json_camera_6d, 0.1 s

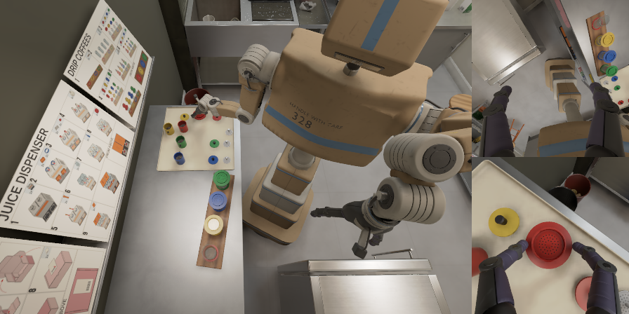R -224 -275 1392, -30 5 95, 80 -53 28, 74, tips 0 -46 146, 0 45 147. L 270 176 558, 0 46 89, -88 -42 22, 126, tips 0 75 146, 0 -74 147. Base. Camera 1134, 0 -46 -89
{"right": {"position": [-0.224, -0.275, 1.392], "rotation": [-0.518, -0.847, -0.118, 0.802, -0.529, 0.277], "gripper": 0.074, "thumb": [0.000, -0.046, 0.146], "index": [0.000, 0.045, 0.147]}, "left": {"position": [0.270, 0.176, 0.558], "rotation": [-0.469, 0.783, -0.408, -0.883, -0.415, 0.219], "gripper": 0.126, "thumb": [0.000, 0.075, 0.146], "index": [0.000, -0.074, 0.147]}, "base": [0.000, 0.000, 0.000]}

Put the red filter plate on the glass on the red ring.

{"right": {"position": [-0.224, -0.273, 1.395], "rotation": [-0.517, -0.847, -0.119, 0.802, -0.529, 0.277], "gripper": 0.074, "thumb": [0.000, -0.046, 0.146], "index": [0.000, 0.045, 0.147]}, "left": {"position": [0.270, 0.176, 0.558], "rotation": [-0.469, 0.783, -0.409, -0.883, -0.416, 0.218], "gripper": 0.126, "thumb": [0.000, 0.075, 0.146], "index": [0.000, -0.074, 0.147]}, "base": [0.000, 0.000, 0.000]}
